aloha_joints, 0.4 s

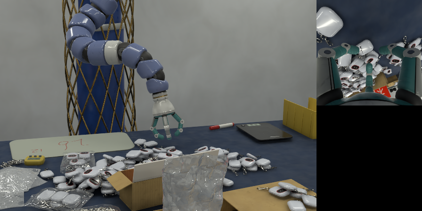R joints 18 -6 27 32 43 -26 12, 468 -359 813, 30 -5 -95, 95 -2 30, 50, tips 0 -33 134, 28 16 135, -29 17 134. Torso joints 787. Camera 1153 -1696 1323, -47 85 -25, 87 49 1
[0.323, -0.110, 0.465, 0.554, 0.754, -0.455, 0.211, 0.35, 0.000, -0.033, 0.134, 0.028, 0.016, 0.135, -0.029, 0.017, 0.134, 0.787]

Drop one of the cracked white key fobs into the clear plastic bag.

[0.197, -0.111, 0.428, 0.520, 0.668, -0.436, 0.225, 0.36, 0.000, -0.033, 0.134, 0.029, 0.017, 0.135, -0.029, 0.017, 0.135, 0.788]
